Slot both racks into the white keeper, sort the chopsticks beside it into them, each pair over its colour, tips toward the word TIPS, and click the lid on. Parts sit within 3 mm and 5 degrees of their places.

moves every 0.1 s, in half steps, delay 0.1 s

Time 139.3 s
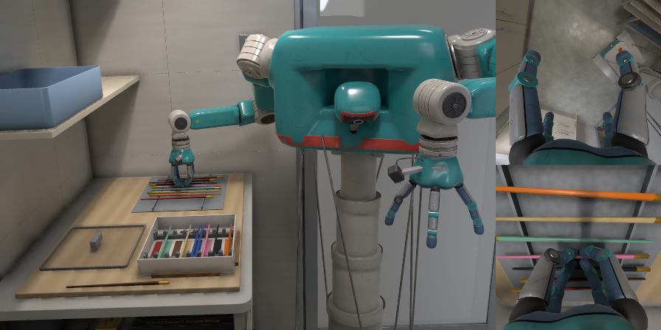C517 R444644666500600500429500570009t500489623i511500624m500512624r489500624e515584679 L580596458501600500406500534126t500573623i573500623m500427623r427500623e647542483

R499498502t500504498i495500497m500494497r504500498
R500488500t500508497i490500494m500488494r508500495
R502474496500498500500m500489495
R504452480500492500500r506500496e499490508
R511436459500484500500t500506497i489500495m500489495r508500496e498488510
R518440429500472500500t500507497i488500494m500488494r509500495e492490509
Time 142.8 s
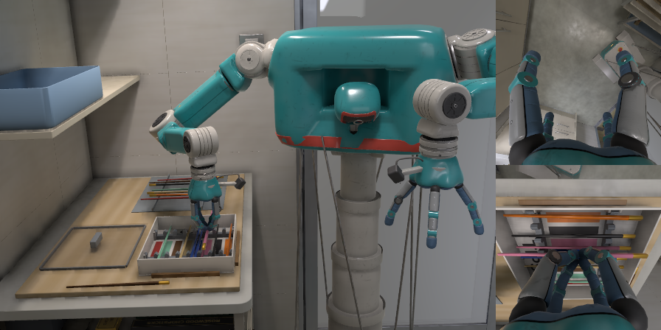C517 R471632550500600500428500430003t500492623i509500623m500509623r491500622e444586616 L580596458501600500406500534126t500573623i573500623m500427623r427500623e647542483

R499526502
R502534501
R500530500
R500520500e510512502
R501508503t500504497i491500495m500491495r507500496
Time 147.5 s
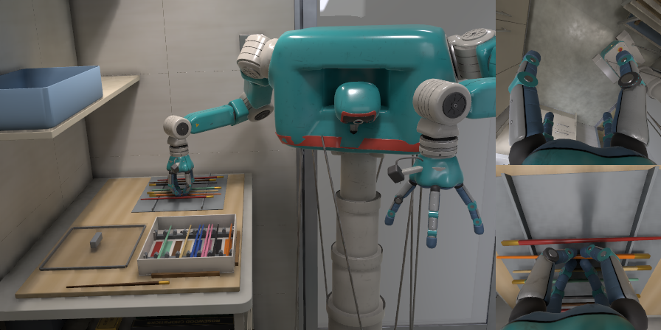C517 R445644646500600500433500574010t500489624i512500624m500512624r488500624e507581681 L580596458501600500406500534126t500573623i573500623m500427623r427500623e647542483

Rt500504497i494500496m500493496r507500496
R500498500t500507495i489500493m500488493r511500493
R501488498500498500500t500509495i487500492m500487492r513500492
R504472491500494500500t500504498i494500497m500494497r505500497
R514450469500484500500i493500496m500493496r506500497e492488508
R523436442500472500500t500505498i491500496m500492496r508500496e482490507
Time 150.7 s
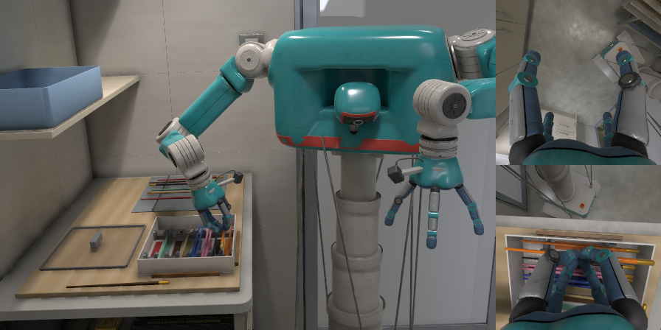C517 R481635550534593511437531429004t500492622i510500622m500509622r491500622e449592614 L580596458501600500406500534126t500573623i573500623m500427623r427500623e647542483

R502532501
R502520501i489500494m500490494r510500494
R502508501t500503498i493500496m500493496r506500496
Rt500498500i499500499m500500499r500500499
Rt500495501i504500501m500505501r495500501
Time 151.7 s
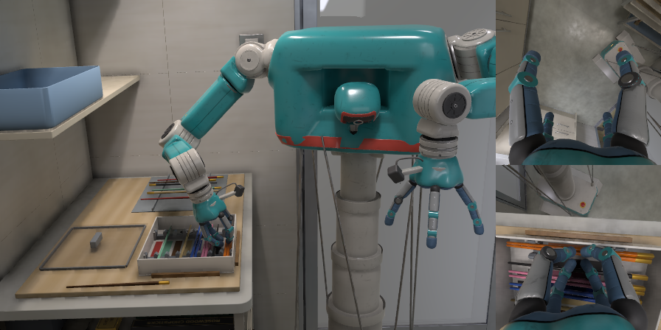C517 R481642550534593511438531428016t500486623i514500623m500514623r486500623e451594615 L580596458501600500406500534126t500573623i573500623m500427623r427500623e648542483

hold
R498486510499502502500
R492472523500508504500t500498500i503500501m500502500r498500500
R480456550499520508500
R470448579497530512500i502500500r498500500e486464597
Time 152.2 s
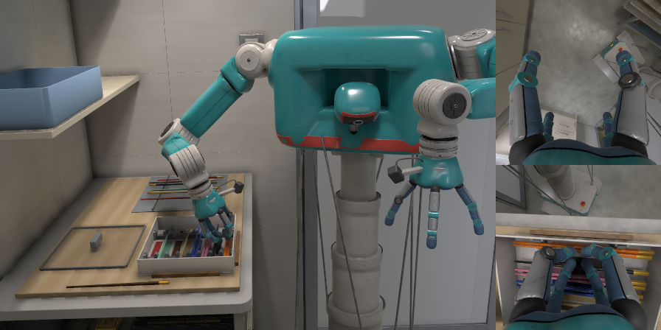C517 R480639552533594510435530430017t500485623i515500623m500515623r486500623e450592617 L580596458501600500406500534126t500573623i573500623m500427623r427500623e647542483

R467462601498536514500e499458624
R465482611499542517500e513450636
R466494614499542517500e529444639
R465498616501542518500e544440635
R465498616503544519500e559440626
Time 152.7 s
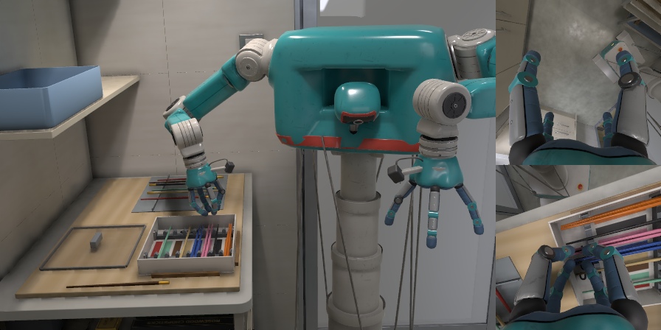C517 R471632578521598499412518456020t500484623i517500623m500517623r484500623e451580650 L580596458501600501406500534126t500573623i573500623m500427623r427500623e647542483

R463498615505544519500e570440615
R463500615505542518500e580440602
R463500615507544514500e587444590
R463500615507544509500e593448577
R462500612506542507500e611478561
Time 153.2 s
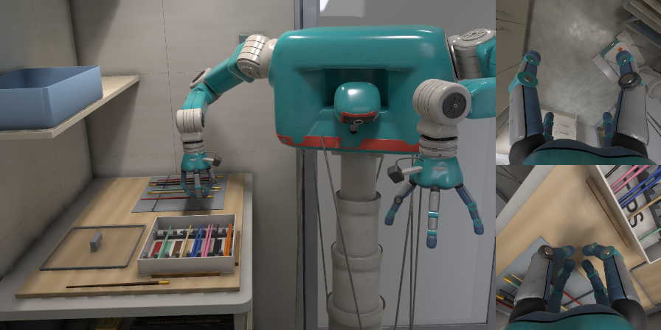C517 R461632609504600498400503496020t500484623i517500623m500517623r484500623e471564680 L580596458501600500406500534126t500573623i573500623m500427623r427500623e647542483

R461498614505542504500e635520541
R461500616501542503500e638544518
R461500614502542501500e619556497
R461500614502542501500e593566477
R460500611502542501500e568572464
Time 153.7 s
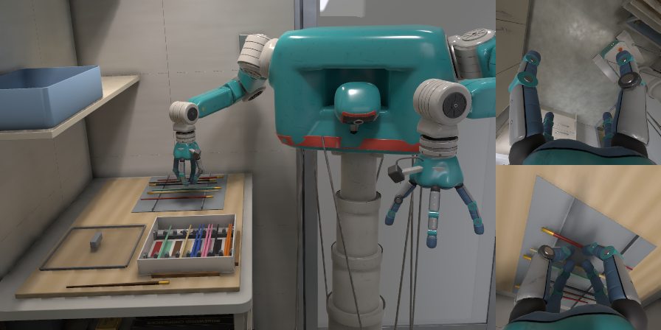C517 R450632643500600500408500539020t500484623i517500623m500517623r484500623e508572687 L580596458501600500406500534126t500573623i573500623m500427623r427500623e647542483

R462502612502542501500e538556467
R465514605500540500500e512528481
R470526589500534500500e496510494
R479528558502522501500e491508496
R489522530502510501500
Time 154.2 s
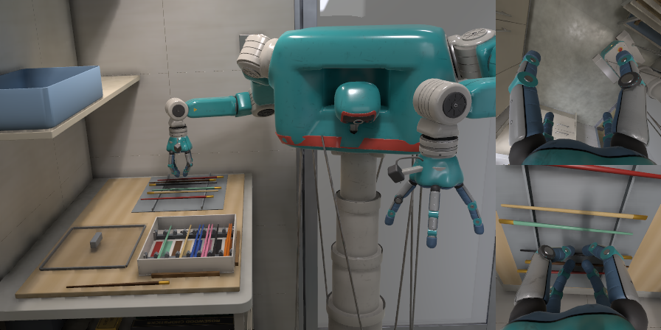C517 R441636671500600499428501569020t500484623i517500623m500517623r484500623e512580682 L580596458501600500406500534126t500573623i573500623m500427623r427500623e648542483

R495510511502504501500
R498502504
hold
hold
hold
hold
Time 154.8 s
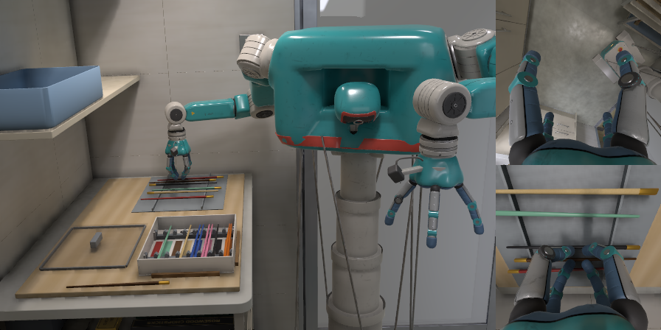C517 R440638673500600500430500571020t500484623i517500623m500517623r484500623e512580682 L580596458501600500406500534126t500573623i573500623m500427623r427500623e648542483

hold
R499498497
hold
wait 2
R500508500
R501520498
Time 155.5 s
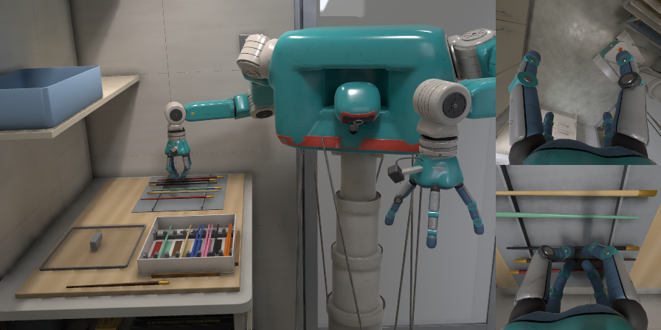C517 R440638673500600500430500571020t500484623i517500623m500517623r484500623e512580682 L580596458501600500406500534126t500573623i573500623m500427623r427500623e648542483

R501524498
R500522500t500503500i496500500m500497500r504500500
R500514500t500504500i495500500m500496500r505500500
Rt500504500m500496500r505500500
Rt500504500i495500500m500495500r506500500
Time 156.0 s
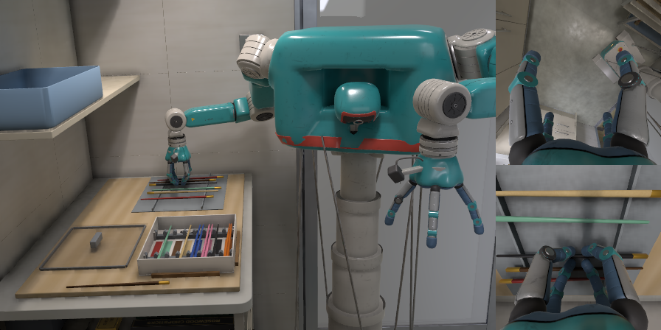C517 R440644672500600500429500571016t500486623i515500623m500515623r486500623e512582681 L580596458501600500406500534126t500573623i573500623m500427623r427500623e648542483

Rt500504500i495500500m500495500r506500500
Rt500504500i495500500m500495500r501500499
Rt500501499i497500498m500498499r504500498
Rt500504497i492500495m500493496r509500495
R503490499t500507495i488500492m500489493r514500492
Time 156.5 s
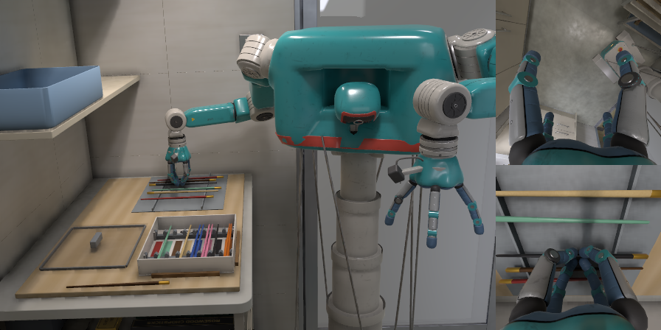C517 R440644672500600500430500571009t500489623i511500624m500511624r489500624e512582681 L580596458501600500406500534126t500573623i573500623m500427623r427500623e647542483

R503474493500498500500t500505497i491500495m500492495r511500494
R507452473500490500500r508500496e504490506
R511438448500480500500t500504498i491500495m500492495r509500495e501488507
R516448422500472500500t500505497i489500494m500490494r511500494e496492505
R518464403498464499500t500506497i488500493m500489494r512500493e485502500
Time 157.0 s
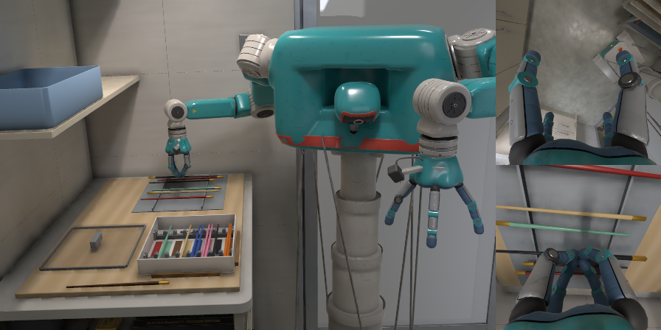C517 R442632662500600501421499561005t500491622i509500622m500509622r492500622e512579682 L580596458501600500406500534126t500573623i573500623m500427623r427500623e647542483

R517482394498460499500e475512493
R517494394500462500500e466518488
R518498392500462500500e459520484
R520498393498460499500e452522479
R524496395498460499500e448526475
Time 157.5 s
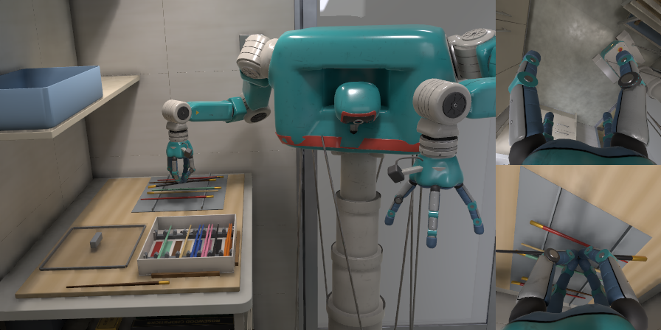C517 R447631633500600500404500528005t500491622i509500622m500509622r492500622e502584679 L580596458500600500406500534126t500573623i573500623m500427623r427500623e648542483

R526496394500460500500e433516478
R531496393500462500500e411492485
R535496393498462499500e390476483
R536498396498462499500e387482464
R539498395498460499500e387492440
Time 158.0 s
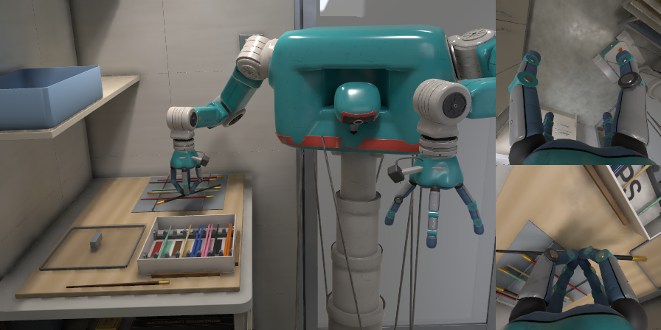C517 R455630603500600500400500492005t500491622i509500622m500509622r492500622e477583672 L580596458501600500406500534126t500573623i573500623m500427623r427500623e648542483

R542498394498460499500e386494420
R545498395499460497500e399504402
R549498397499462497500e413510388
R552496396500462500500e424510373
R551496398500460500500e444514367
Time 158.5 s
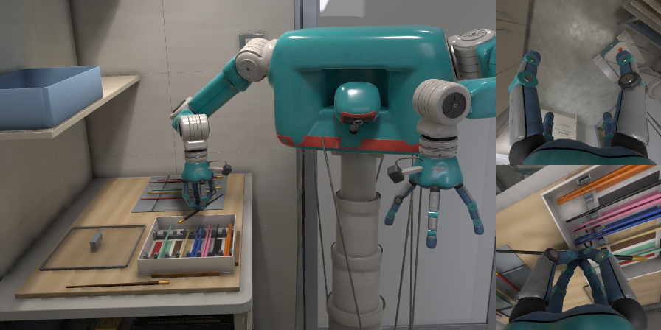C517 R466631577500600500409500459005t500491622i509500622m500509622r492500622e455584651 L580596458501600500406500534126t500573623i573500623m500427623r427500623e648542483

R548498399498460499500e460510367
R546500404498464499500e475510376
R536502417500470500500e483500393
R524506445500478500500e492496429
R513506471498488499500e499500467
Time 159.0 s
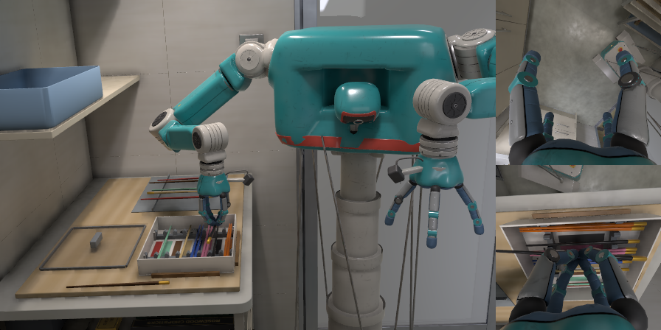C517 R477631552499600501426500432005t500491622i509500622m500509622r492500622e444586617 L580596458500600500406500534126t500573623i573500623m500427623r427500623e648542483

R507502490
hold
hold
R497506501501496498500
R496516500503492499500
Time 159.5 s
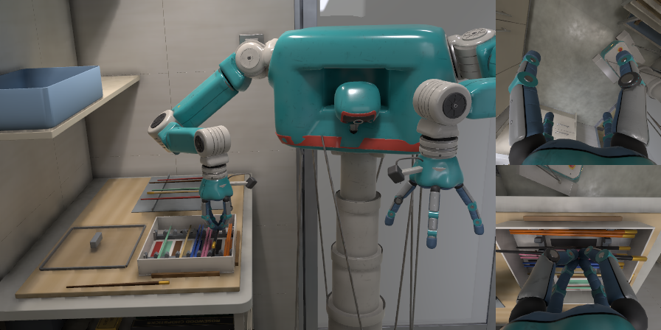C517 R478633549500600500429500430005t500491622i509500622m500509622r492500622e444586613 L580596458501600500406500534126t500573623i573500623m500427623r427500623e648542483

R497528501
R500534500502496501500
R502530501
R502520501
Rt500503498i492500495m500493496r508500495
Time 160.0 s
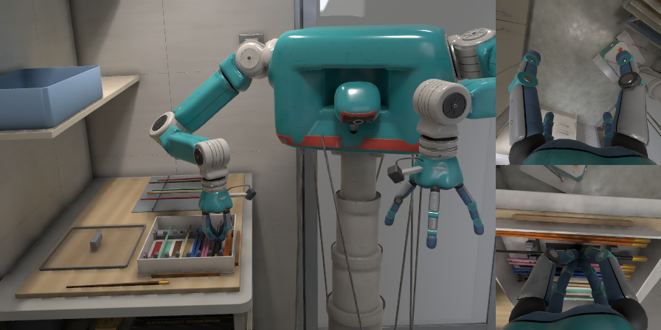C517 R477641549500600502432501427005t500491622i509500622m500509622r492500622e445587613 L580596458501600500406500534126t500573623i573500623m500427623r427500623e647542483

Rt500499500i499500499m500499499r500500499
Rt500495502i504500501m500504501r494500501
R500498500t500494502i505500501m500505501r493500501
Ri505500501m500505501
Rt500498500
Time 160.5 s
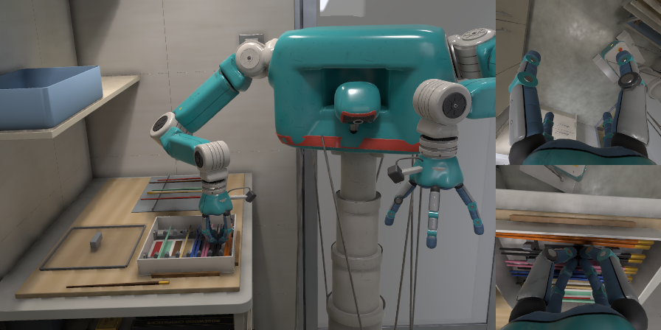C517 R477641549500600502432501427013t500486623i513500623m500513623r487500623e445587613 L580596458501600500406500534126t500573623i573500623m500427623r427500623e647542483

Ri501500500m500501500r499500500
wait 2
R503488503502502501500t500495500i505500500m500505500r495500500
R504476506506506501500
R505468509516512503500t500496500
R507466509527520503500e491486450
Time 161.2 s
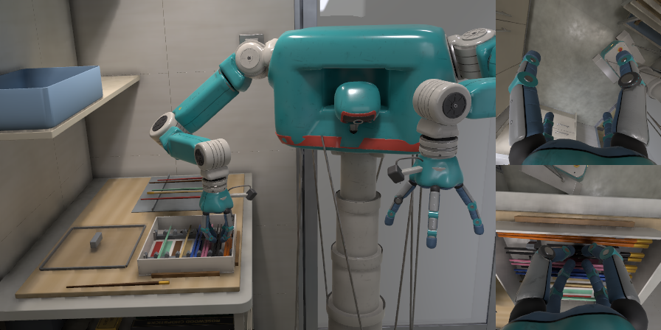C517 R478638550500600506430504429023t500481623i518500623m500518623r482500623e445587610 L580596458501600500406500534126t500573623i573500623m500427623r427500623e647542483

R507478509536526503500e487476435
R505492509540528502500e489476434
R507498509544530499500e495478437
R507500509543530497500e497478446
R505502509537526496500e497478457
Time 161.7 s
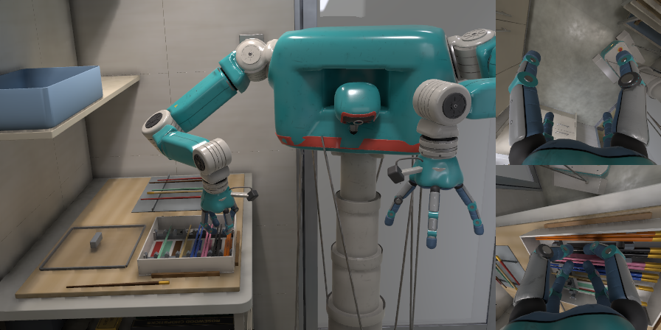C517 R480635553505592540415524454025t500481623i519500623m500519623r481500623e443581594 L580596458501600500406500534126t500573623i573500623m500427623r427500623e648542483

R505506509530522496500e497478466
R505508509521514496500e499484478
R504508506510508498500e498492488
hold
R501498503
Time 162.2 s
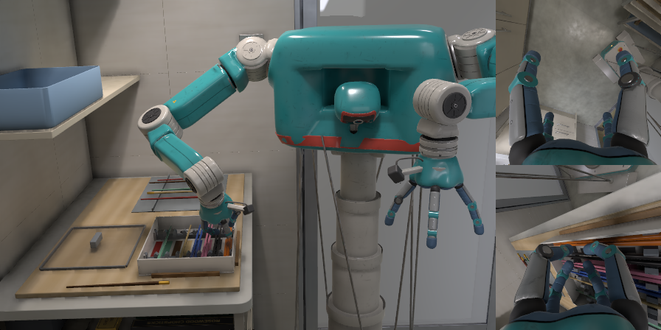C517 R481637555514582556410534473025t500481623i519500623m500519623r481500623e442577588 L580596458501600500406500534126t500573623i573500623m500427623r427500623e647542483

R501498503500500500500
hold
hold
R500500500
R501502498e497490492
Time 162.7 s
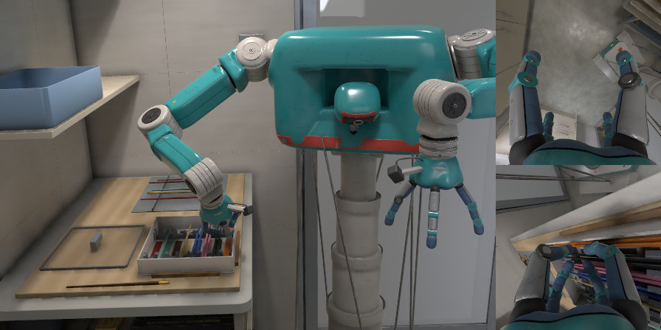C517 R481637555514581556410534473025t500481623i519500623m500519623r481500623e442578588 L580596458501600500406500534126t500573623i573500623m500427623r427500623e647542483

R501506498e496488489
R500510500e499492493
R501510503
R501506503
R499504502
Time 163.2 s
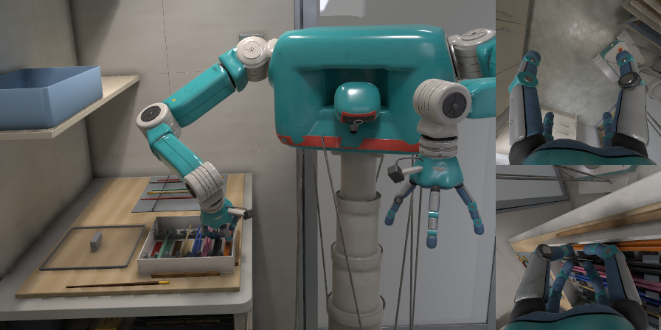C517 R481639555514582556410534473025t500481623i519500623m500519623r481500623e442576586 L580596458501600500406500534126t500573623i573500623m500427623r427500623e648542483

hold
R497500501t500499501
R497498503
R495498502i502500501
R495498502
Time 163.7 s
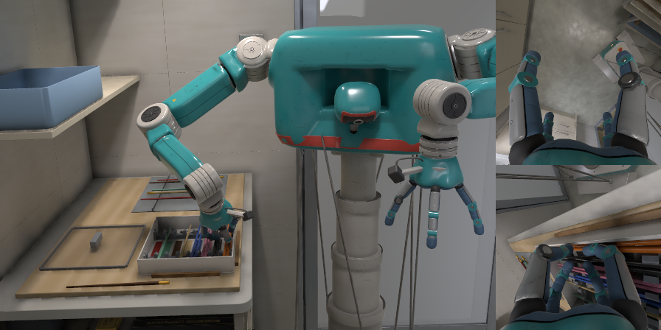C517 R481640555514582556410534473025t500481623i518500623m500519623r481500623e442576587 L580596458501600500406500534126t500573623i573500623m500427623r427500623e647542483

R496498500i503500501
R497498501
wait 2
Ri503500502
hold
Ri504500502
hold
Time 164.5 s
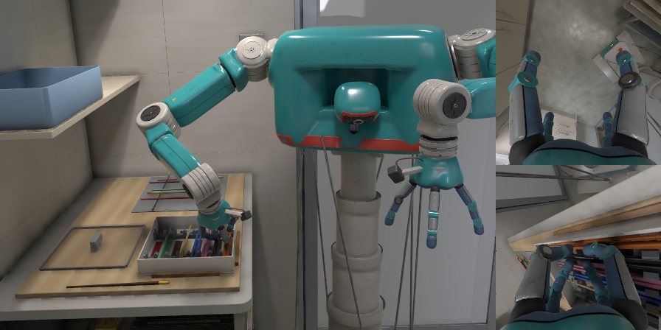C517 R480640554514582556410534473025t500481624i518500623m500519623r481500623e442576587 L580596458501600500406500534126t500573623i573500623m500427623r427500623e647542483

R500500500
hold
R502498501i505500501
R501492503
R501488503e493486495
R499484502i501500500e491478492
R500484500i498500499e492480492
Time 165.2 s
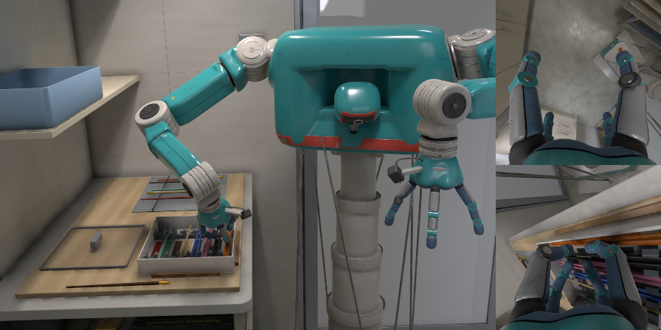C517 R480638554514582556410534473025t500481624i522500624m500519623r481500623e440573586 L580596458501600500406500534126t500573623i573500623m500427623r427500623e647542483

Ri497500499
R501494503
hold
hold
R500492500
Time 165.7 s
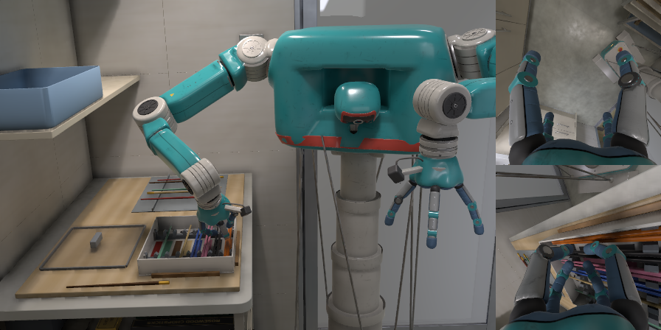C517 R480637555514582556410534473025t500481624i520500623m500519623r481500623e440572586 L580596458501600500406500534126t500573623i573500623m500427623r427500623e647542483

R500486500
R500482500
R501484503
R501488503
hold
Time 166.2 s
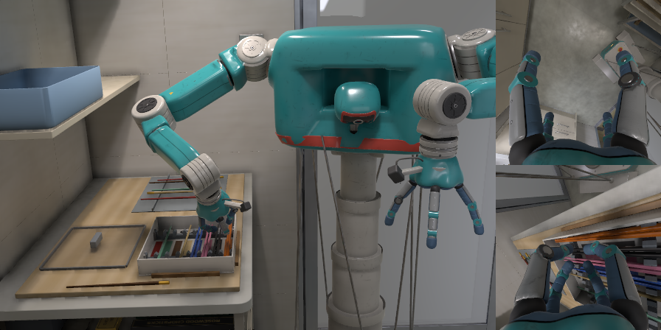C517 R480634554514582556410534473025t500481624i520500623m500519623r481500623e439570586 L580596458501600500406500534126t500573623i573500623m500427623r427500623e647542483

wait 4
R501498503
hold
hold
R499486508498502499500t500503500i497500500m500497500r503500500
R495472517497504501500t500505498i495500498m500495498r505500498
R486468538492510503500t500502500i498500500m500498500r502500500
R479470558488514503500
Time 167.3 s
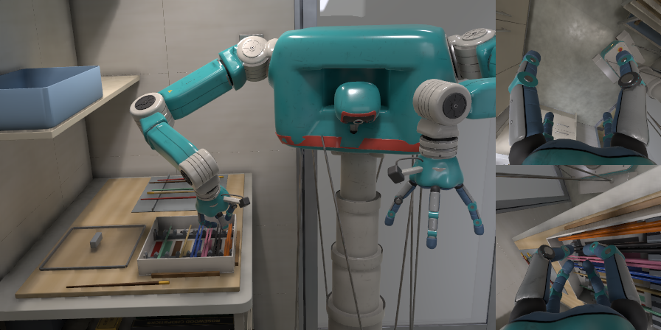C517 R479630557515583554409533475019t500484623i517500622m500516622r484500622e436567591 L580596458501600500406500534126t500573623i573500623m500427623r427500623e647542483

R473482573483518504500
R467492577482520505500
R463496580482522507500
R462496582482522507500
R458496582483522510500
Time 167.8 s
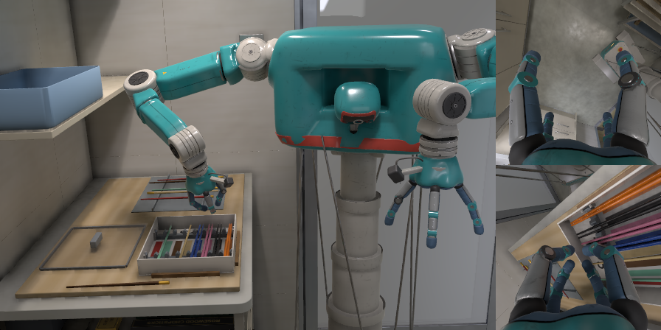C517 R470627576518591537404525487021t500483624i517500623m500517623r483500623e429549619 L580596458501600501406500534126t500573623i573500623m500427623r427500623e647542483

R459498580483520510500
R461498579483520510500
R463498580484522511500
R466498579484522511500
R468498580484522511500
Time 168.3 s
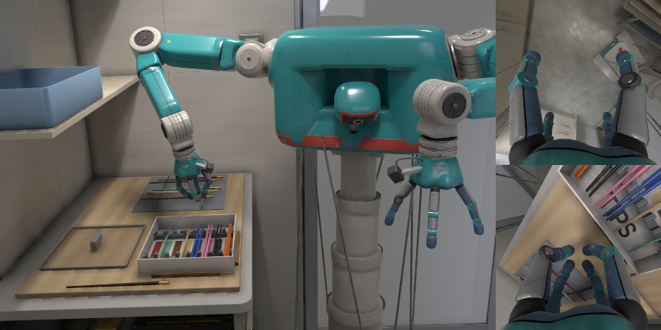C517 R460628596515597521401515501021t500483624i517500623m500517623r483500623e432526633 L580596458501600500406500534126t500573623i573500623m500427623r427500623e647542483

R471498577484522513500
R476498577486520513500
R478498576486520513500
R481498575488520512500e519470512
R483498575492520508500e517482525
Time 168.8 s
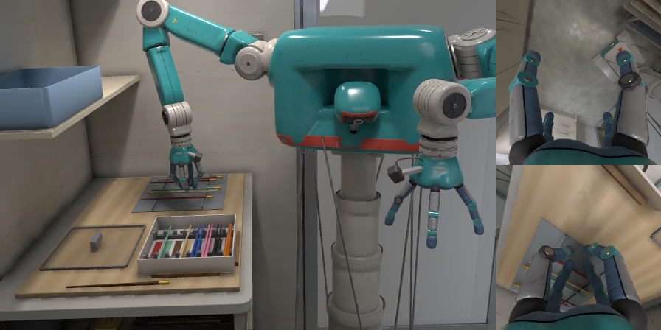C517 R452628619503600504402503521021t500483624i517500623m500517623r483500623e440504636 L580596458501600500406500534126t500573623i573500623m500427623r427500623e647542483

R481498575495520507500e519488532
R484498576498522504500e520492535
R489498576500522500500e521496537
R490498578500520500500e524498541
R493500577500520500500e526500542
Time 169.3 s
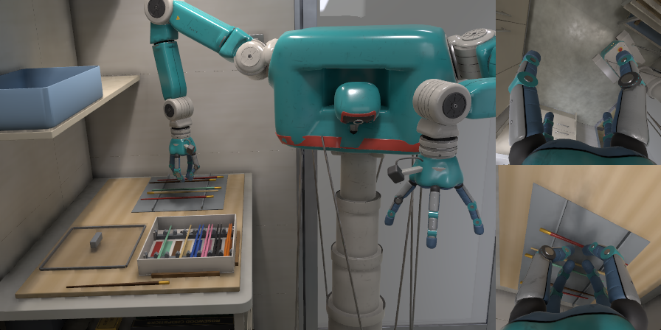C517 R447627637500600500407500537021t500483624i517500623m500517623r483500623e445502643 L580596458501600500406500534126t500573623i573500623m500427623r427500623e647542483

R497500577502520501500e526502542
R499498572502520501500e525502537
R501498553501516498500
R501498533501508498500
R500498524500506500500
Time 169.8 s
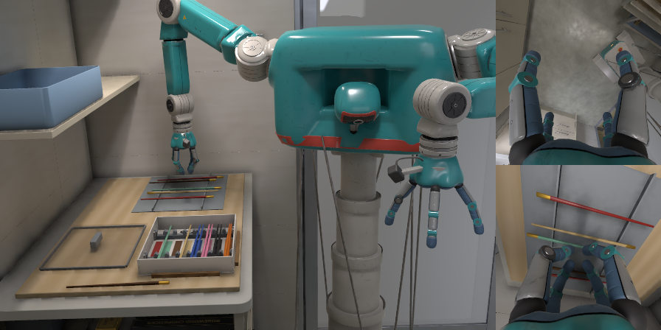C517 R447628656500600500415500553021t500483624i517500623m500517623r483500623e451502653 L580596458500600500406500534126t500573623i573500623m500427623r427500623e647542483

R499498522500506500500
R501498522500506500500
R501498522500506500500e495504496
R497498523500506500500e485504485
R494502534502510501500e466512468
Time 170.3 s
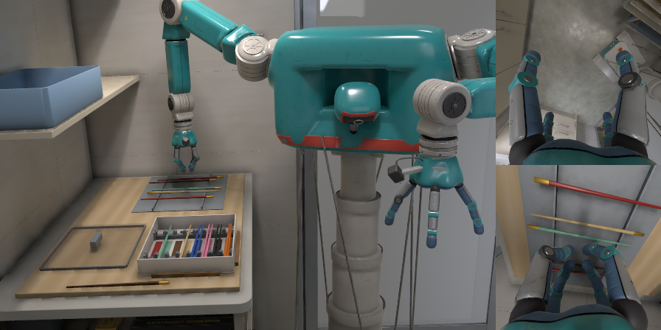C517 R447628661501600499418501558021t500483624i517500623m500517623r483500623e453502655 L580596458501600500406500534126t500573623i573500623m500427623r427500623e647542483

R491504546501512503500e459522463
R489506550501512503500e462528466
R490522552500514500500e449556461
R491544557500516500500
R490546548502514501500
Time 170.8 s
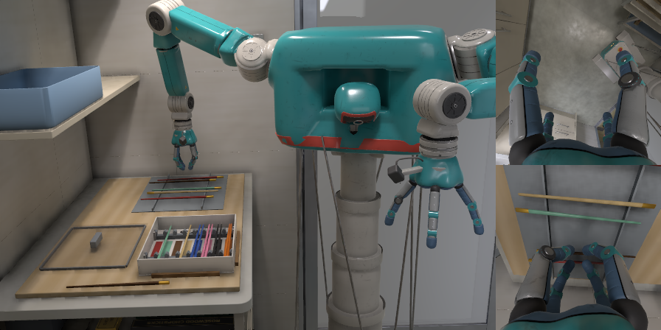C517 R445632674501600499426501567021t500483624i517500623m500517623r483500623e438516643 L580596458500600500406500534126t500573623i573500623m500427623r427500623e648542483

R494534528502508501500
R499514513
hold
R500500500
hold
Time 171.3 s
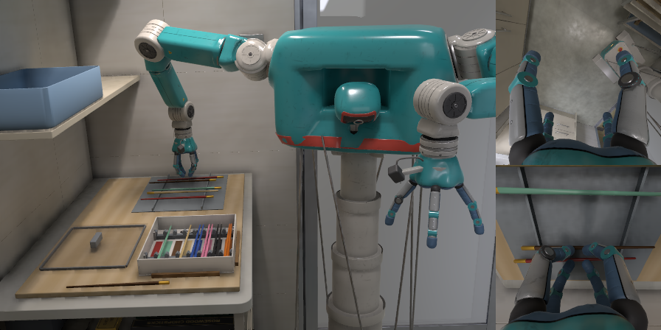C517 R444638679500600500429500570021t500483624i517500623m500517623r483500623e435525640 L580596458501600500406500534126t500573623i573500623m500427623r427500623e648542483

hold
R496498500
R488498497
R488506497e502500505
R494518499e499514506
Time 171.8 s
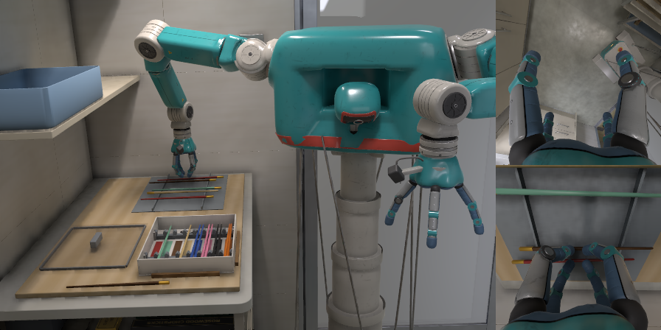C517 R442639679500600500429500570021t500483624i517500623m500517623r483500623e435524641 L580596458501600500406500534126t500573623i573500623m500427623r427500623e647542483

R499522502
R500520500t500503500i499500500m500499500r502500500
R500512500t500506500i495500500m500495500r505500500
R500506500
Rt500506500i495500500m500495500r505500500
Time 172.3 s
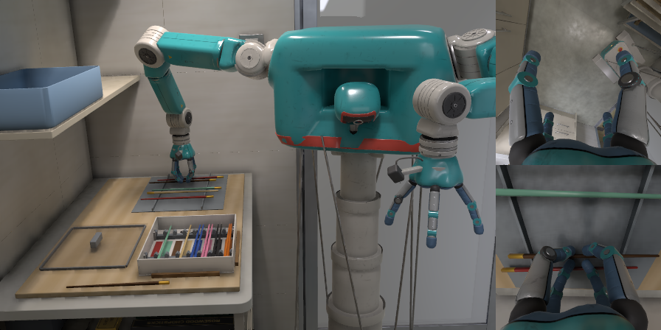C517 R442644679500600500429500570017t500485624i516500623m500516623r484500623e434529641 L580596458501600500406500534126t500573623i573500623m500427623r427500623e647542483

Rt500506500i495500500m500495500r505500500
Rt500501499i495500500m500495500r501500500
Ri495500500m500500499
Rt500505497i497500498m500495497r505500497
Rt500509496i492500495m500491495r511500495
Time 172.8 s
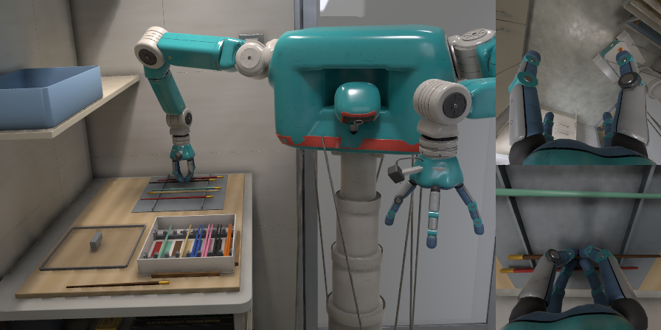C517 R442644679500600500429500570010t500489624i511500624m500512624r487500624e434529640 L580596458501600500406500534126t500573623i573500623m500427623r427500623e648542483

Rt500512495i488500492m500486493r516500492
Ri487500493m500486493e497506492
Rt500507497i493500496m500492496r509500496
R500500500i492500495m500491495r509500495e494514489
R500492500t500507496i491500494m500490494r511500494e497500492
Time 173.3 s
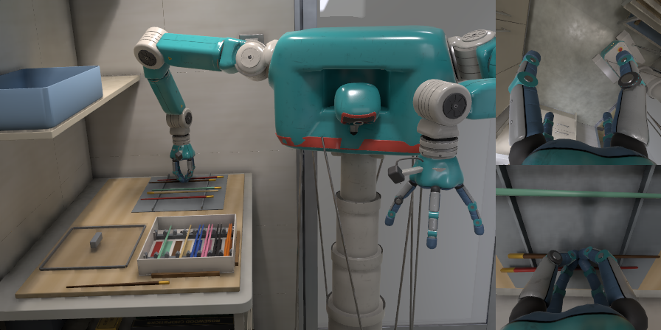C517 R442643679500600500429500570003t500493623i509500622m500510623r491500623e434530640 L580596458501600500406500534126t500573623i573500623m500427623r427500623e648542483

R500482500t500509495i489500494m500488493r512500493e505478504
R503460499500502500500e515450520
R502436494500504500500e526420525
R501426477500508500500e537402520
R503428453498516499500e540402509
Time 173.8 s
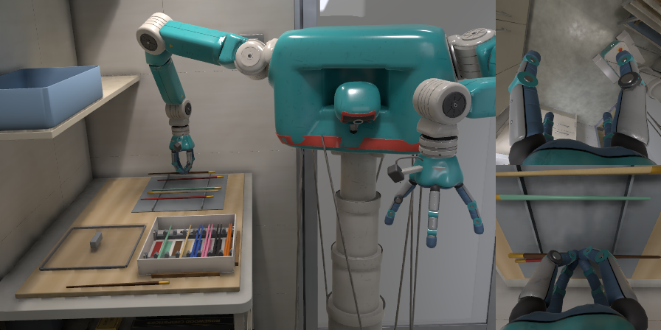C517 R442632676500600500431500573003t500493623i509500622m500510623r490500623e439514643 L580596458501600500406500534126t500573623i573500623m500427623r427500623e647542483

R504444434498522499500
R506468422500528500500
R503488417500530500500
R503496417500530500500
R504496430500524500500e530486532
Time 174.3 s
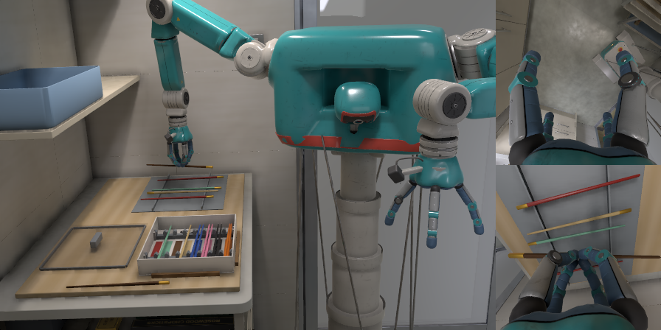C517 R443624658499600500449500586003t500493623i509500622m500510623r490500623e446500643 L580596458501600500406500534126t500573623i573500623m500427623r427500623e647542483

R504498450498516499500e537496551
R506500461498514499500e532506551
R505500467501512498500e521508537
R504498465501512498500
R504498450500518500500
